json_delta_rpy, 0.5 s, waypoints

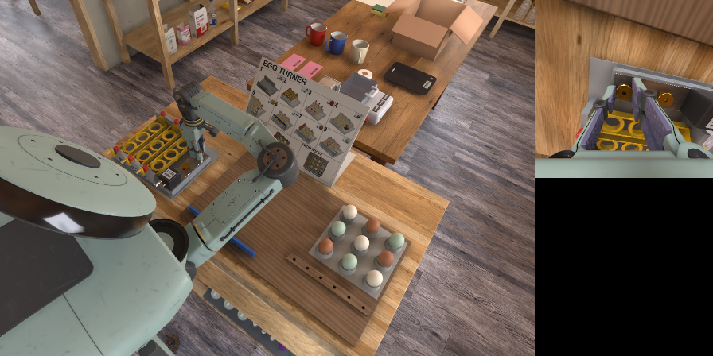R 552 335 61, 0 0 -100, -91 -41 0, 25. Base. Camera 144 -388 985, 44 41 -80, 73 -68 4

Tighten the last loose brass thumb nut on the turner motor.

{"arm": {"position": {"x": 0.1, "y": -0.1, "z": 0.0}, "rotation": {"roll": -0.4, "pitch": 0.0, "yaw": 15.6}, "grip": 0.34}, "base": {"forward": -0.1, "left": -0.1, "turn_left": 0.0}}
